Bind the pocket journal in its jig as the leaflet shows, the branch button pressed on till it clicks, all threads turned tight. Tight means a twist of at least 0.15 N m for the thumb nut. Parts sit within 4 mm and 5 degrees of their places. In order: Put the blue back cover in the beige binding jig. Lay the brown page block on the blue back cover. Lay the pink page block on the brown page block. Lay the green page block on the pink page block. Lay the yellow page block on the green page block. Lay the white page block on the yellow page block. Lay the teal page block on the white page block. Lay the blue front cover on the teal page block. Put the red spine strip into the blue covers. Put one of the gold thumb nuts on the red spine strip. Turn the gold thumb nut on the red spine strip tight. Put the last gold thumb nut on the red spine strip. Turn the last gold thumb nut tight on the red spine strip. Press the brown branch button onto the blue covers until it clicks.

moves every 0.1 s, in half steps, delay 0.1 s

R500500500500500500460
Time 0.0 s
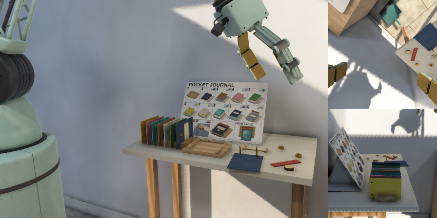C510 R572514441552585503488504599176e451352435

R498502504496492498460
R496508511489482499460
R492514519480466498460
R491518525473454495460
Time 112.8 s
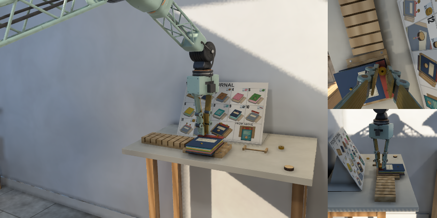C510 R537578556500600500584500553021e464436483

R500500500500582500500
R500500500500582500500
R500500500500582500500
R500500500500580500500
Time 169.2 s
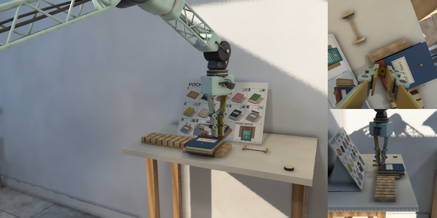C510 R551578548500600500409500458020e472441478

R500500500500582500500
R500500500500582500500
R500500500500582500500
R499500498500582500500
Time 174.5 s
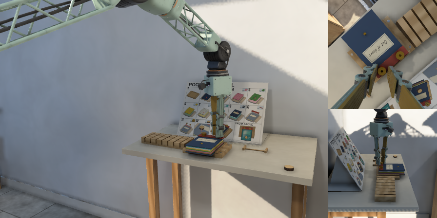C510 R551578548500600500480500598030e472441478

R500500500500502500470
hold
hold
hold
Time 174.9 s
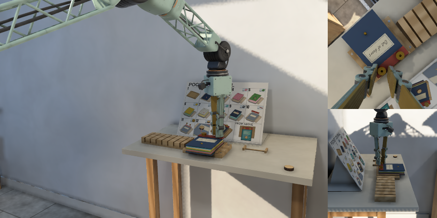C510 R551578548500600500480500598024e472441478

hold
hold
R500500500500512500500
R500500500500544500500
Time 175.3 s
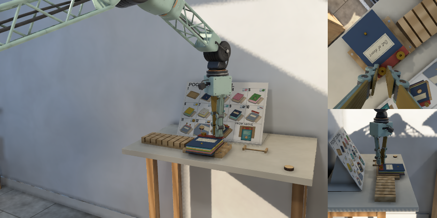C510 R551578548500600500481500598020e472441478

R500500500500570500500
R500500500500580500500
R500500500500582500500
R500500500500582500500
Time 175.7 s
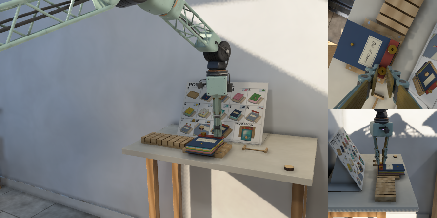C510 R551578548500600500530500595020e472441478

R500500500500582500500
R500500500500582500500
R500500500500582500500
R500500500500580500500
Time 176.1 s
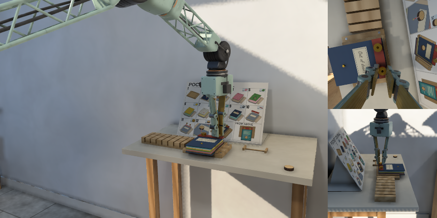C510 R551578548500600500579500561020e472441478

R500500500500582500500
R501500502500582500500
R501500502500582500500
R501500502500580500500
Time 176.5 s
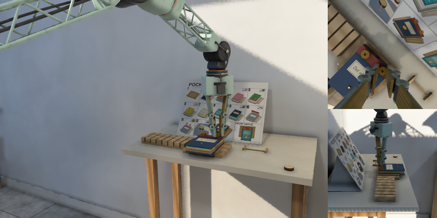C510 R551578548500600500600500505020e472441478

R501500502502580499500
R501500502502582499500
R503500500500582500500
R503500500501582502500
